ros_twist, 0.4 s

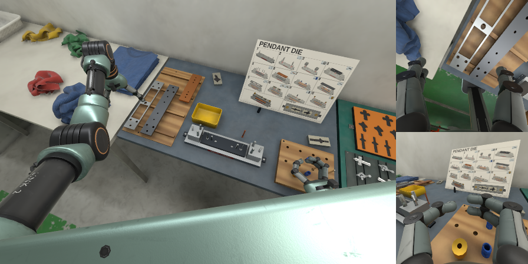R 306 -443 112, 100 -2 -3, -2 -100 1, 16, tips 0 -17 129, 12 16 131, -12 16 130. L 656 237 146, 0 0 -100, 0 -100 0, 126, tips 0 75 145, 12 -74 147, -12 -74 147. Base. Camera 119 -10 736, 50 -7 -87, -14 -99 0

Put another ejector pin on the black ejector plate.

right_twist: {linear: {x: -0.090, y: -0.217, z: 0.004}, angular: {x: 0.04, y: 0.02, z: -1.32}}
right_gripper: {position: 0.016}
right_thumb: {thumb_x: 0.000, thumb_y: 0.000, thumb_z: 0.000}
right_index: {index_x: 0.000, index_y: 0.000, index_z: 0.000}
right_middle: {middle_x: 0.000, middle_y: 0.000, middle_z: 0.000}
left_twist: {linear: {x: 0.000, y: 0.001, z: 0.000}, angular: {x: 0.00, y: 0.00, z: 0.00}}
left_gripper: {position: 0.126}
left_thumb: {thumb_x: 0.000, thumb_y: 0.000, thumb_z: 0.000}
left_index: {index_x: 0.000, index_y: 0.000, index_z: 0.000}
left_middle: {middle_x: 0.000, middle_y: 0.000, middle_z: 0.000}
cmd_vel: {linear: {x: 0.000, y: 0.000}, angular: {z: 0.000}}
